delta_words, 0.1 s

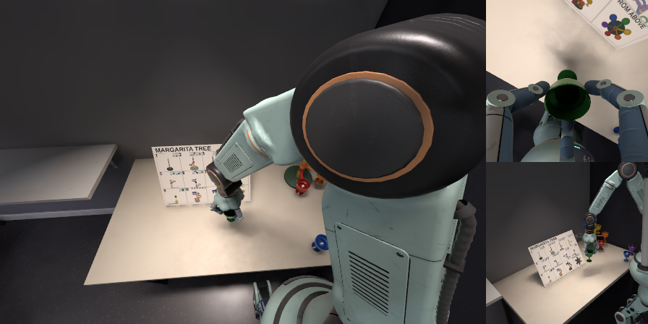R -46 606 253, -1 100 0, 98 1 17, 53, tips 0 -34 147, 30 17 147, -29 18 147. Base. Camera 802, 0 79 62, 100 0 0

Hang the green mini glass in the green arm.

R right 29 up 28 away 43 tipaway 0 close 14t500504499i493497498m507497498
